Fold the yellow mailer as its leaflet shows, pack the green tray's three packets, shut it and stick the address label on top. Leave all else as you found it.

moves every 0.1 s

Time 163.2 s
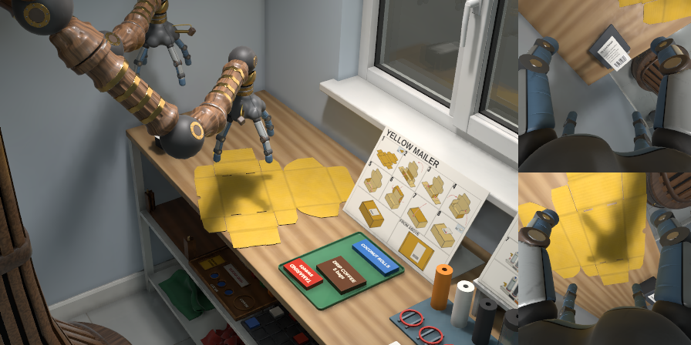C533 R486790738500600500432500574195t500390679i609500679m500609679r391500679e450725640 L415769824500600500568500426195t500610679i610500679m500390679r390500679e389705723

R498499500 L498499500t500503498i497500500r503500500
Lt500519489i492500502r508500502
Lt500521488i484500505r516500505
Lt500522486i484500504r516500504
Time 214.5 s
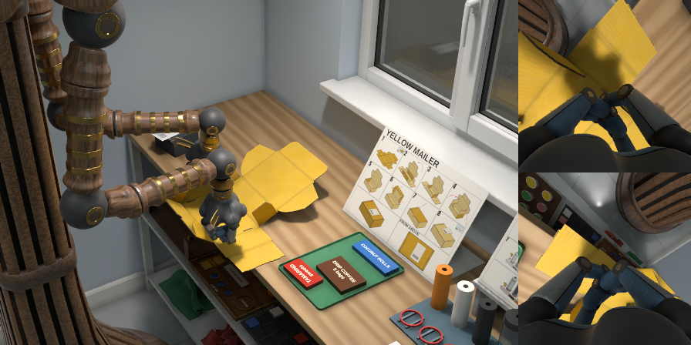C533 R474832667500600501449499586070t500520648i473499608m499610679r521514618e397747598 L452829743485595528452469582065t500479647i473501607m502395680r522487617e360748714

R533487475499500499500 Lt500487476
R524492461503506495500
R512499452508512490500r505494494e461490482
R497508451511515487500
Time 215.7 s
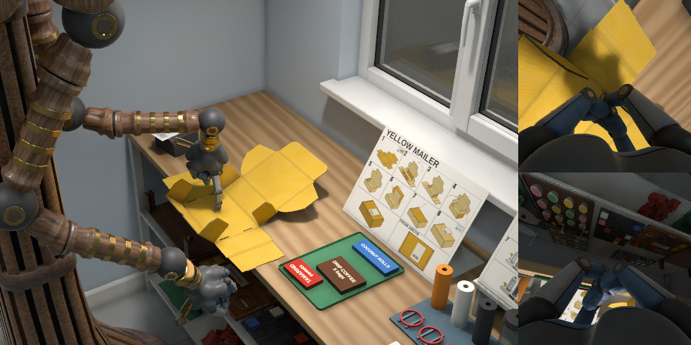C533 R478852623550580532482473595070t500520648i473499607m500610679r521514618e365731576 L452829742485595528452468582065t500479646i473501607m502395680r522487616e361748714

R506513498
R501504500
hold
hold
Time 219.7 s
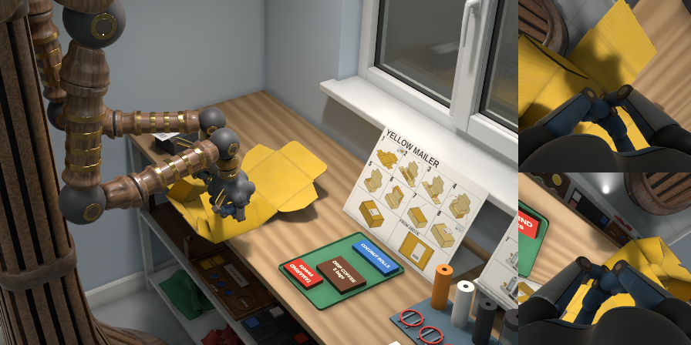C533 R482816674506599509454494589069t500521646i474499607m501609679r523513616e394747602 L452829743485595528452469582064t500478645i474501607m502395680r523487614e360748714

R525484490499492513500
R524485482500494509500
R521487473500498504500
R518493469
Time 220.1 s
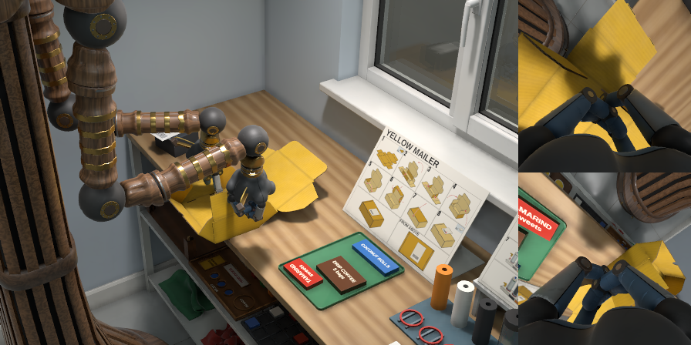C533 R491811667495599509449490585068t500521647i473499607m500609679r523513616e405748607 L452829743485595527452469582064t500479646i474501606m503395680r523487614e360748714

R517499469
R515502473
R513503478
R509504485 L497501500
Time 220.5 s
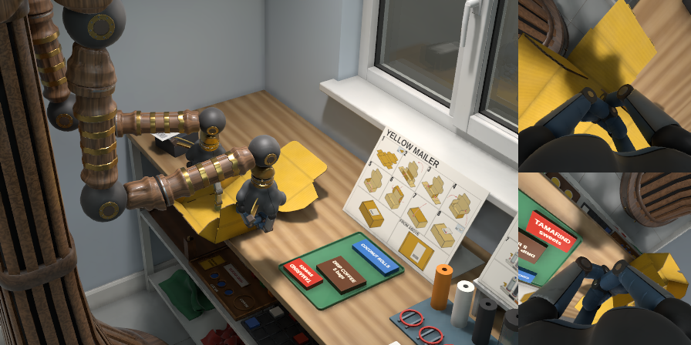C533 R498811654495599509449489586068t500521646i473499607m500609679r523513615e406748607 L452829743484595528452468582064t500479646i474501606m502395680r523487614e360748714

R505504491 L496488499
R503504493 L497473499
R503505491 L496460501504499502500
R504507488 L485460509499494499500
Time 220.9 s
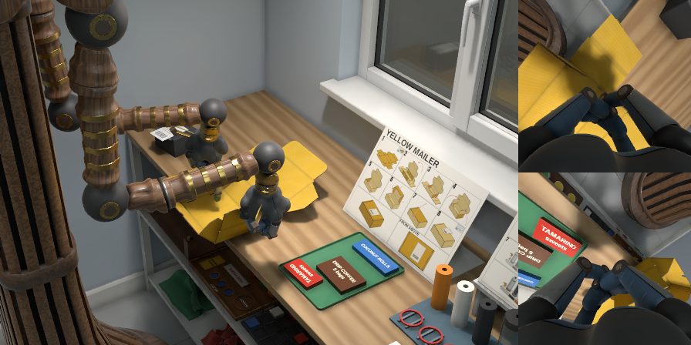C533 R500814650495599509449489586068t500521646i474499607m500609679r523513615e406749607 L451816743482593532451464579068t500478646i474501606m500391679r523487614e360749713

R506508487 L472465520494489495500
R506509488 L461474528490483492500
R506509488 L453482532488478490500
R506508489 L453490528488475489500
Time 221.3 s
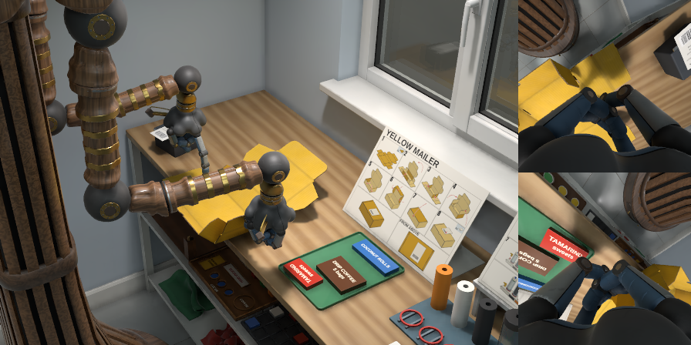C533 R504818645495599509449489586068t500521646i474499607m500609679r523513615e407749607 L434806754489599512427484566068t500478645i474501606m500391679r523487614e347749707

R505507490 L458496519490474489500e475497475
R504506491t500513477 L468500511493477491500t500488476
R503504492 L478501506496483494500t500488477
R502503495 L488501503498491497500t500488477
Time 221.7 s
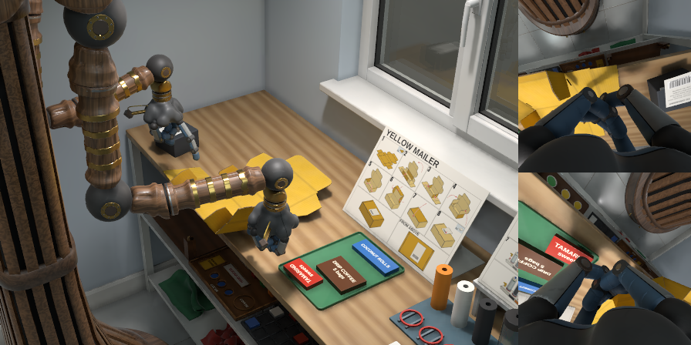C533 R506820641495599509449490586068t500521646i474499606m500609679r523513615e409749608 L422806758500600500409500542068t500478645i474502606m500391679r524487614e339747698

Rt500512477
Rt500513477 L499500500500499500500
hold
hold
Rt500512476
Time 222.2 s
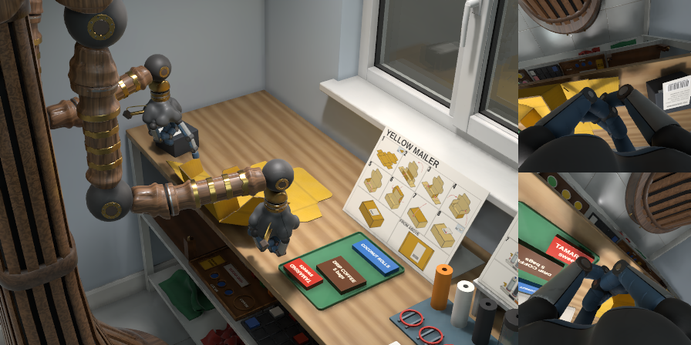C533 R506821641495599509449490586068t500521646i474499606m500609679r523513615e409749608 L421806758500600500409500541068t500478645i474502606m500391679r524487613e338747697

R498499499
R498499499t500513477 L499500499
R498499499
hold
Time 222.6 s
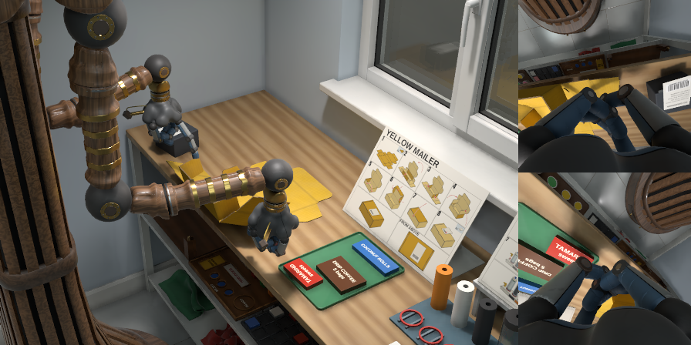C533 R505820641495599509449490586068t500521646i474499606m500609679r523513614e408749608 L421806758500600500409500541068t500479645i474502606m500391679r524487613e338747697

Rt500512476
hold
Rt500513477 Lt500508514
Lt500521523
Rt500512477 Lt500511507
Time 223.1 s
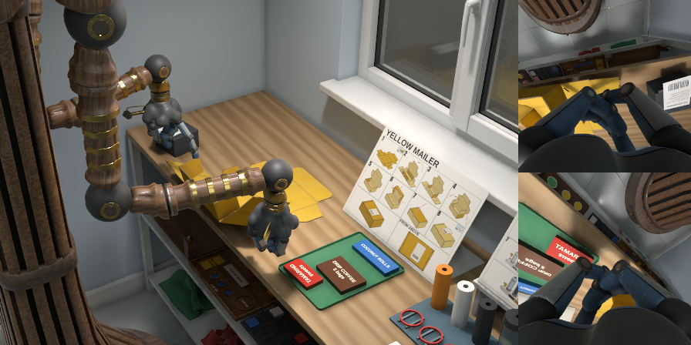C533 R505820641495599509449490586068t500521646i474499606m500609679r523513614e408749607 L421806758500600500409500541080t500491661i474503610m500391679r524488615e338747697

Lt500511504r502505498
Lt500522515
Lt500520514r502505498
Lt500521512
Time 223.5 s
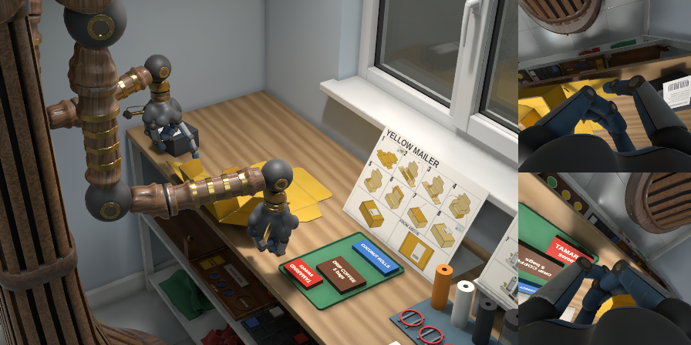C533 R505820641495599509449490586068t500521645i474498606m500609679r524513614e408749607 L421806758500600500409500541101t500511673i475503612m500391679r524489615e338747697

Lt500523510
Lt500523509
Rt500512478 Lt500523507r502505497
Rt500512478r502495499 Lt500524505
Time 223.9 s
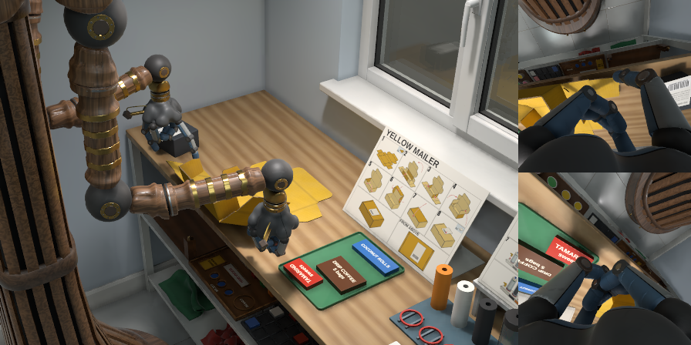C533 R505820641495599509449490586068t500521645i474498606m500609679r524513614e408749607 L421806758500600500409500541128t500538683i475503612m500391679r524489616e338747697

Lt500524504
Lt500525502
R499496500 L500500500t500525501
R499485500499500499500 L500501501498498500500t500525499
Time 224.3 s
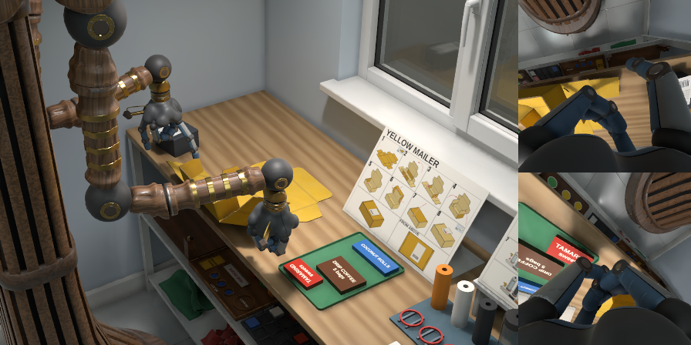C533 R505819641495599509449490586068t500521645i474498606m500609679r524513613e408749607 L422806758500600500409500540160t500570686i475503612m500391679r524489616e338747697

R498472500498500499500 L501503503495496500500t500525497
R498458500496500498500 L502504505493494499500t500525496
R498449502495499498500 L503505506492492499500t500524494
R496444506494499497500 L504506506490491499500t500524492
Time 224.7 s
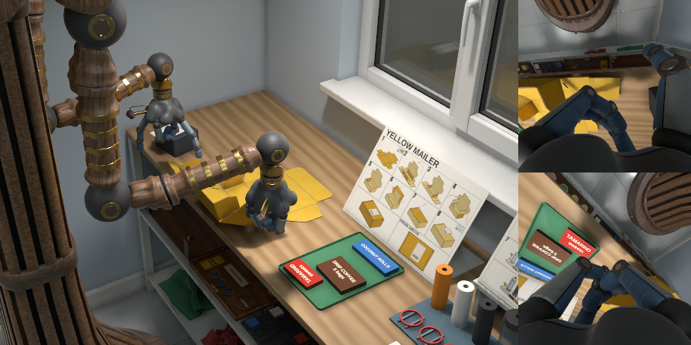C533 R505800641499600503449497586068t500521645i474498606m500609679r524513613e408749607 L423808760502599489405505530191t500601681i475503612m500391679r524489616e342748700

R491448515492500496500 L505508507488490499500t500523491
R483463532489500495500 L506508508487488499500t500523489
R479478542489500494500 L506507507488489499500t500522488
R485489530493500496500 L503504504492493500500t500520488
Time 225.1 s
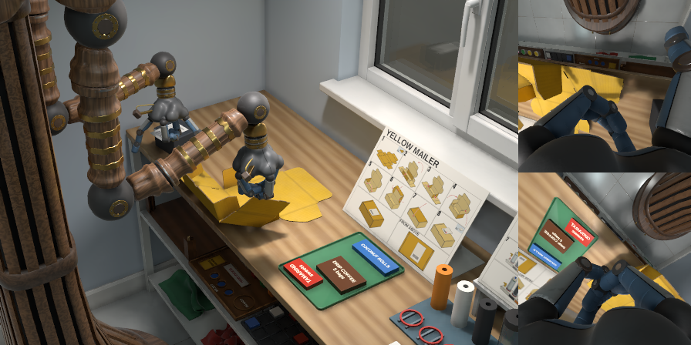C533 R498786654508599489449514585068t500521646i474498606m500609679r524513613e409749609 L426812762506596472401510513195t500630668i475503612m500391679r524489616e348749708

R492496513497500499500 L500501501t500514491
R496499505499500500500 L500499500499499500500t500510493
R497499503499500500500 L501500499499499499500t500509494
R497499504499500500500 L501500499499498499500t500507495
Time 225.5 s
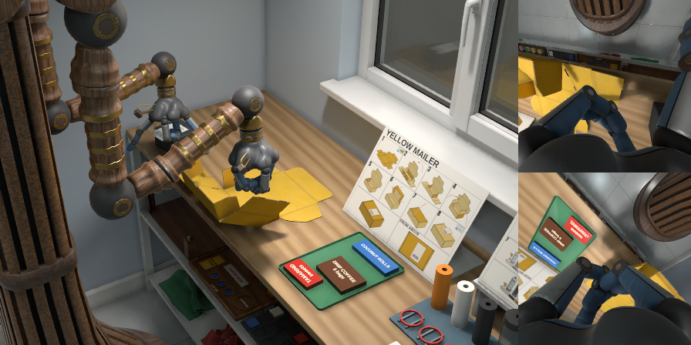C533 R497785657509599486450517585068t500522645i474498606m500609679r524512613e410749609 L427812763507595469401511511195t500645658i475503612m500391679r524489616e350749709

R497499505499500499500 L500500500498498500500t500507495
R497498506499500499500e499500505 L500500501t500503497
R496498505499500499500e498500507 L500500501499499500500
R495499504499500499500e497500508 L500500500499499500500
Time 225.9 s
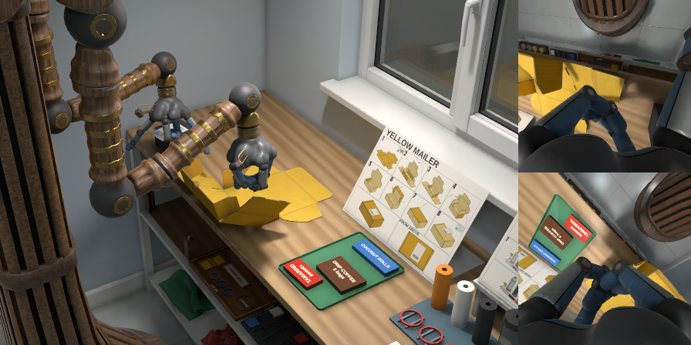C533 R496785660510598484450519584068t500522645i474498606m500609679r524512613e410749611 L427812763507594467401510508195t500649654i475503612m500391679r524489616e350749710

R495499505499500500500e496500510 L500500500498499500500
R497498506499500499500e497499511 L501500500498498499500t500501499
R497498505498500499500e497499510 L501500501
R496499505e497500508 L500501501499499500500
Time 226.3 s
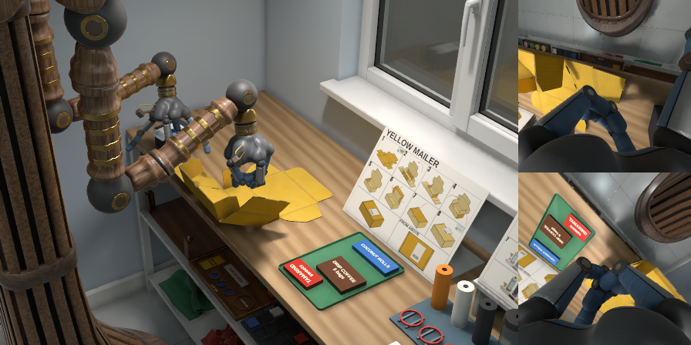C533 R494784662511598482450521584068t500522644i474498606m500609679r524512613e408749615 L428812763508593465401511506195t500650653i475503612m500391679r524489616e351749711

R497499505499500499500t500512478e498500507 L500500500499499500500
R497498505499500499500e498499507 L500500500499499500500
R496498505499500499500e498499507 L500500500498498500500
R496498505499500499500e498500507
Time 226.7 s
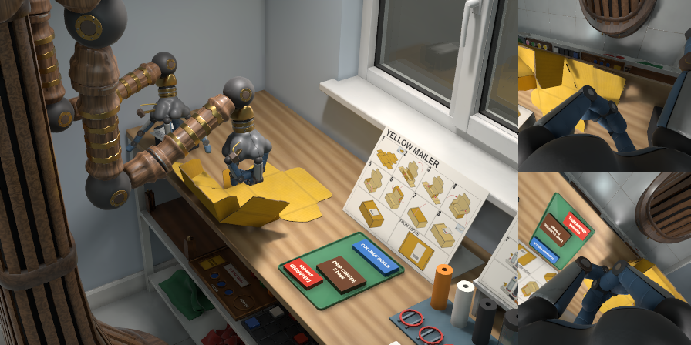C533 R493784665512597480450523584068t500522645i474498606m500609679r524512613e406748618 L428813764509592463401511503195t500650653i475503612m500391679r524489616e352749712

R497498505499500499500t500512478e498500507 L500500499499499500500
R495500508498500499500t500512478e500499506 L502501500498498500500
R491504517497500498500e502499505 L503502502495496499500
R488506525496500497500e504500506 L504502503493494499500
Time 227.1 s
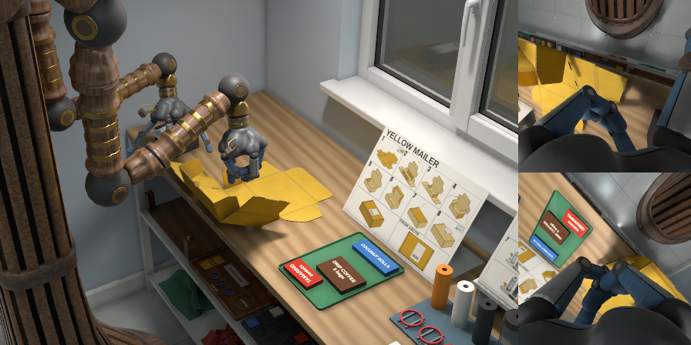C533 R490784671514596476451528583068t500521646i474498605m500609679r524512613e406748621 L429813764512590459401512498195t500650653i475503612m500391679r524489616e353749714

R487507528496500497500e505500509 L505502503493493500500
R489508525497500498500t500512478e506500508 L505502502493493500500
R492509519498500499500t500512478e509500503 L504501501494494500500
R493510515499499499500e510500500 L504501501496496500500
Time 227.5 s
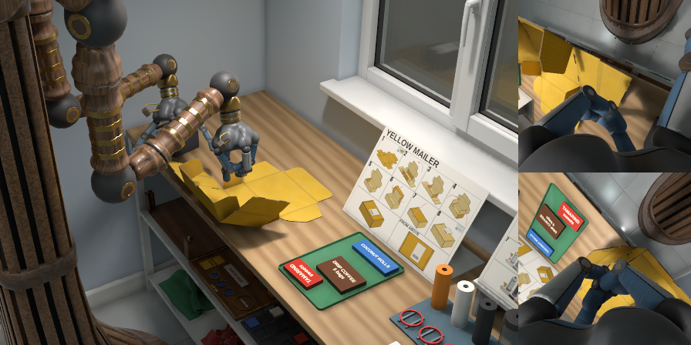C533 R486788681517594471452534581068t500522645i474498605m500609679r524512613e409748624 L432814765516586451401511488195t500650653i475503612m500391679r524489616e355749718

R493510514500499499500e511500499 L504501500496496500500
R493510514500500499500e513501500 L504501500496495500500
R493511513499500500500t500512478e505500506 L504501501496495500500
R492516517498500499500t500512478e486496522 L507501501495494501500
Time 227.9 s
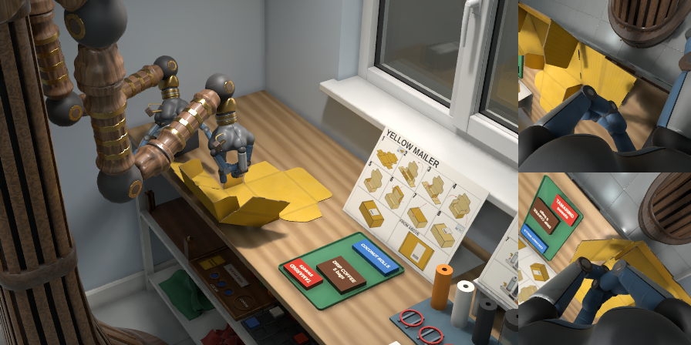C533 R484793687518593469452536580068t500522645i474498606m500609679r524512613e412748625 L434815766519583447403509480195t500650653i475503612m500391679r524489616e356749721

R490523525498500498500e474492534 L510502502493491502500
R488528529e474491537 L513504502491489503500
R492536521499499499500e482493527 L517504502490488504500
R497542511t500512478 L520503500490486505500
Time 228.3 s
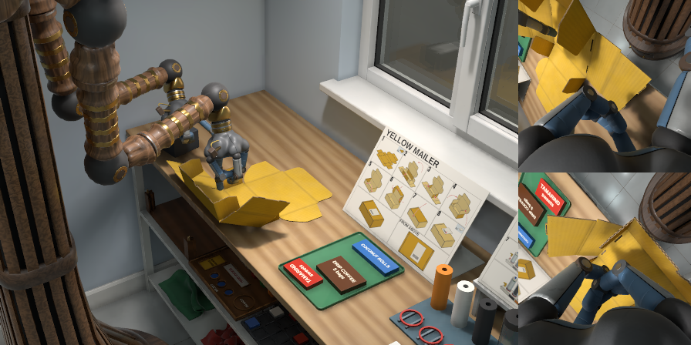C533 R480808698519592465453540579068t500522644i474498606m500609679r524512613e402745639 L441817767524576439407499462195t500650653i475503612m500391679r524489616e360748727

R498538502501500499500t500512478 L522502500490485506500
R496529496 L523503500490486506500
R493523494 L522502501491487506500
R491520494 L520502502492488506500
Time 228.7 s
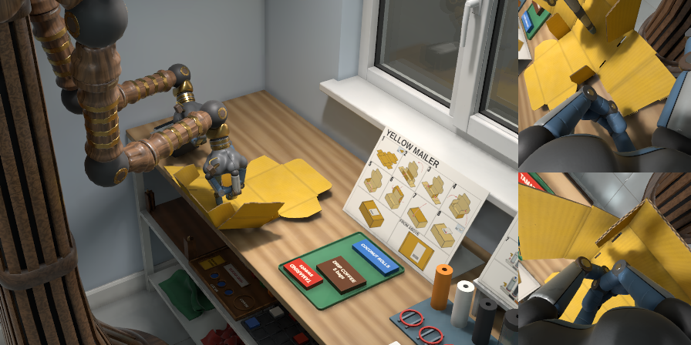C533 R478821697520592466453539579068t500522645i474498605m500610679r524512613e402745638 L451818767530569434418483445195t500650653i475503612m500391679r524489616e365746734

R492519495t500512478 L518502502493489504500
R494519495t500512478 L516501503494490503500
R496518497 L512500502495493503500
R498516498 L509499501497495502500
